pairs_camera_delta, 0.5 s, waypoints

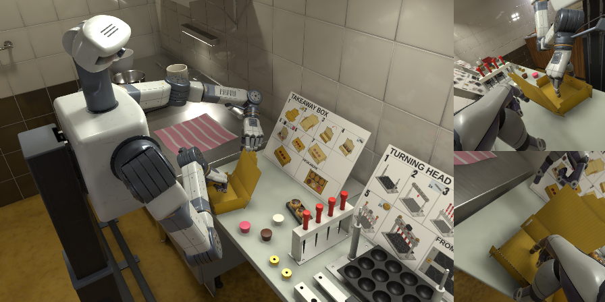R -45 161 1447, -2 86 52, 86 -25 45, 51, tips 15 2 125, 15 92 126, 6 44 74, -9 40 66, -21 40 59. L 71 5 1514, -18 94 30, -16 -33 93, 54, tips 15 0 124, 16 -93 126, 6 -43 74, -10 -40 66, -22 -39 59. Base. Camera 953, -6 -83 -55

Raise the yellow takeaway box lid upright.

R: position x=+1 y=+6 z=+2 rotation rx=-1.0 ry=-0.4 rz=+0.8 grip=+1 thumb thumb_x=+1 thumb_y=+0 thumb_z=+0 index index_x=+1 index_y=+2 index_z=+0 middle middle_x=+0 middle_y=+0 middle_z=+0 ring ring_x=+0 ring_y=+0 ring_z=+0 little little_x=+0 little_y=+0 little_z=-1 | L: position x=-28 y=+64 z=+1 rotation rx=+2.8 ry=+9.6 rz=+8.9 grip=-1 thumb thumb_x=+0 thumb_y=+0 thumb_z=+1 index index_x=+0 index_y=+0 index_z=-1 middle middle_x=+0 middle_y=-1 middle_z=-1 ring ring_x=+0 ring_y=+0 ring_z=+0 little little_x=+0 little_y=+0 little_z=+0 | base forward=+0 left=+0 turn_left=+0.0
